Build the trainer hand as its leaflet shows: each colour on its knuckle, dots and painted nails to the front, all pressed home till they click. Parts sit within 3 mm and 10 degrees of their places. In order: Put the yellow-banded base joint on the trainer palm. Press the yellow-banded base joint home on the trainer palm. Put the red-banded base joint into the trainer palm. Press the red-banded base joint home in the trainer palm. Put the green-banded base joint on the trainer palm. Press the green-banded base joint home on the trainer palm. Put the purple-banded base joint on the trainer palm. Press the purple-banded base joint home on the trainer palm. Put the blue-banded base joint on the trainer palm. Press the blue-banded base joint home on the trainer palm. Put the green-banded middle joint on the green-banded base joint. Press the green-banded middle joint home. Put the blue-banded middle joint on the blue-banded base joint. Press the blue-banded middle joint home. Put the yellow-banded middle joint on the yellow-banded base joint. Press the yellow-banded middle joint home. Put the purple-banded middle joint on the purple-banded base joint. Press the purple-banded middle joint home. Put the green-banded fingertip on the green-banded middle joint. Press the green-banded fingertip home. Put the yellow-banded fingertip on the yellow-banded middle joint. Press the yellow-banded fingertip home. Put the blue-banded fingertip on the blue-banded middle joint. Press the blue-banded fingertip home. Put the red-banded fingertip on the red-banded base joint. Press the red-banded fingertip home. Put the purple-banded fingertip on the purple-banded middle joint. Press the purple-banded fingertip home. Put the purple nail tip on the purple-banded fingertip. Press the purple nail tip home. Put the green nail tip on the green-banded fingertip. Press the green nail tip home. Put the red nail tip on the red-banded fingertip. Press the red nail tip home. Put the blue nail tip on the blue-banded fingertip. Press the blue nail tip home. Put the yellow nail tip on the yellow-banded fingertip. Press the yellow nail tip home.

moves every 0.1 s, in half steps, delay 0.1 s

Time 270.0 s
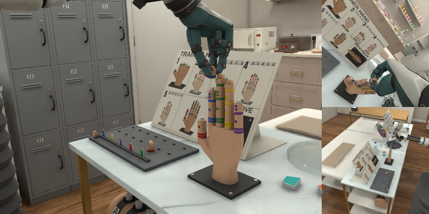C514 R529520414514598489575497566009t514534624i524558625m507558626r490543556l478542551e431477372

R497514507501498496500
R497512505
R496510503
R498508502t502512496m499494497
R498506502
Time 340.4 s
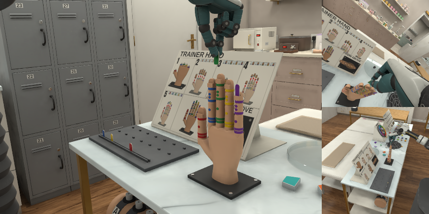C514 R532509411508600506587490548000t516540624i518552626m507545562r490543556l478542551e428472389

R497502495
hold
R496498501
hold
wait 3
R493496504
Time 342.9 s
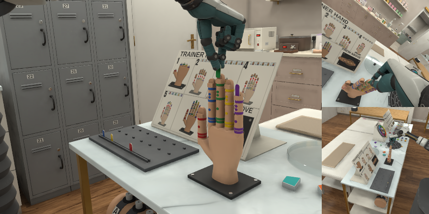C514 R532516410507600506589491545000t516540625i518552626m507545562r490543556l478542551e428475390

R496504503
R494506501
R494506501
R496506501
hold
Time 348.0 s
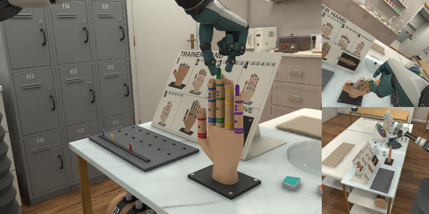C514 R533518409504599509590492543008t516530624i516564626m507542571r490541563l478539556e430475393

R502474508491492508500m499501502r500500502l500500502
R507482513486486511500
R510490518484482513500
R508496519484482513500m500501501l501500500
R504498518486484511500
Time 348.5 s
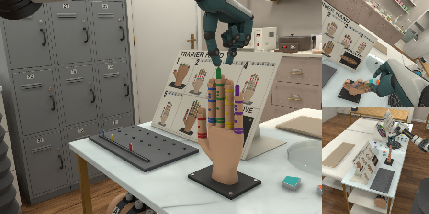C514 R535514410497600502587501550007t515531624i516563626m506543573r490541566l478539560e437473403

R498498513489490508500m500500501
R495500507
R494502501
R493506497
R494506501500500498500
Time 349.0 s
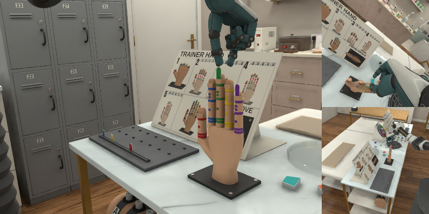C514 R536515412491599495582510556007t515531624i516563626m506543574r490541566l479539560e443468414

R495510503
R495512503
R494518501
R494520501t501499501
R495520503
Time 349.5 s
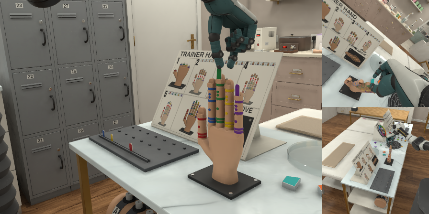C514 R536516412492600494582510556006t514532624i516563626m506543575r490541566l479539560e443468415

R495520503
Rt502497501
hold
Rt503496502
hold
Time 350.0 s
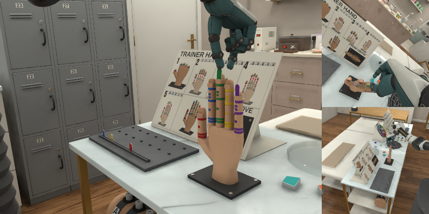C514 R536516412492600494582510556005t514533624i516563626m506543575r490541566l479539560e443468415

R495518503t503495502
R495512503
R495504503
R495494503t502495501
R493482504t502496501
R482478510500500498500
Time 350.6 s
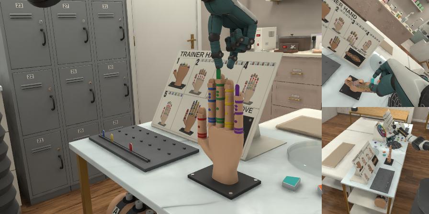C514 R536516412492599494582510556008t516531625i516563626m506543575r490541566l479539560e443468415

R467480519499502494500t499500500
R453494528496502493500t498502499
R446514533496500491500t498503499
R444532536496500489500
R442544538495500487500
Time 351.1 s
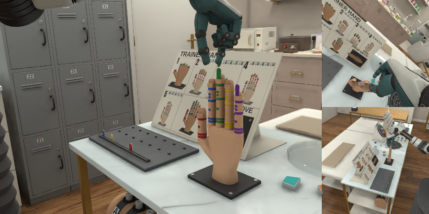C514 R529514417496600492583508555008t515530625i516563626m506543575r490541566l479539560e433478401

R437552543493502485500
R426564550490502482500
R419572555490502480500
R415574556490500480500
R418574557490500480500
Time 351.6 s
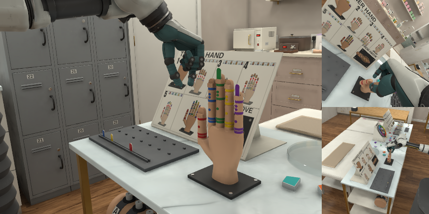C514 R514529427510598484584500554008t515530624i516563626m506543575r490541566l479539560e417485386

R418576557489500478500
R421574555489502478500
R419576555487502478500
R421574555488502480500
R421576555488502480500
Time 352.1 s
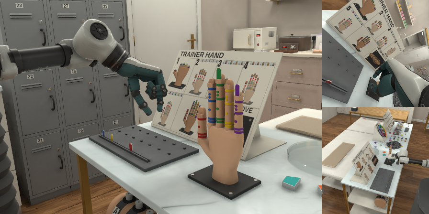C514 R495547440527593476584489554008t515530624i516563626m506543575r490541566l479539560e395507394

R434566546488502482500
R444558538491502484500
R462544526494500489500
R477534517
R489518508498500498500
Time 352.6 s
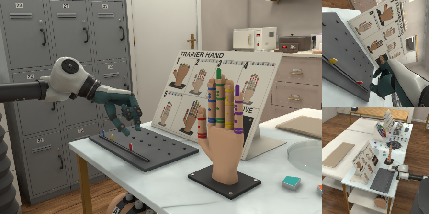C514 R480563450540586468583482553008t515530624i516563626m506543575r490541566l479539560e373520412

R497508505
R498502502
hold
hold
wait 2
R502498502
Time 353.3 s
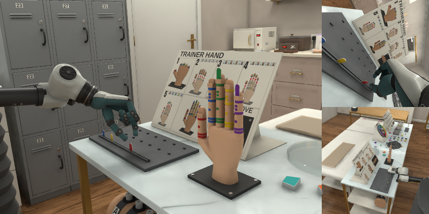C514 R479566451540585467583482554008t515530624i516563626m506543575r490541566l479539560e371521414

hold
R502498502
hold
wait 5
R498506500500498500500
R497516496500496502500
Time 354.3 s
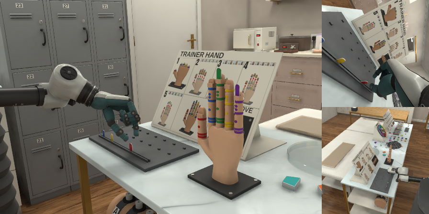C514 R479566451540585467582482554008t515530624i516563626m506543575r490541566l479539560e372521414

R497524496498496502500
R498522498498496500500
R498516502500498500500
R498510502
R498504502
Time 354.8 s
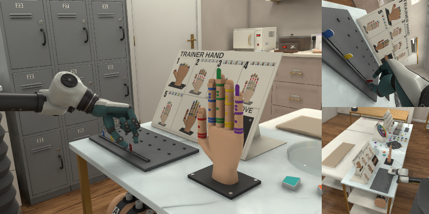C514 R479571450540586468581483556008t515530624i516563626m506543575r490541566l479539560e372520414

hold
hold
hold
Rt500505500i500493500
hold
Rt500505500i500493499
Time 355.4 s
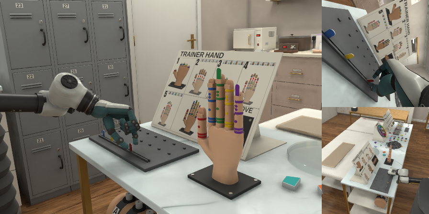C514 R479572450540586468581483556004t515533625i516560626m506543575r490541566l479539560e372521414

Rt500505500i501493499
Rt500505500i501494500
Rt500505500
Ri500499500
Rt501505498i501495498m500500499r500500499
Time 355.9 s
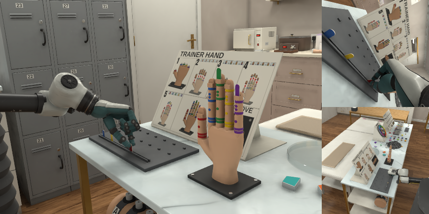C514 R479571450540586468581483556000t515538625i517552626m506543575r490541566l479539560e372521414

Rt501509497i501491497m500500497r500500497l500500498
Rt501510496i502488496l501500497
Rt501510496m500500497r500500497
Rm500500497r500500497l501501497
Rt501511496m500500497
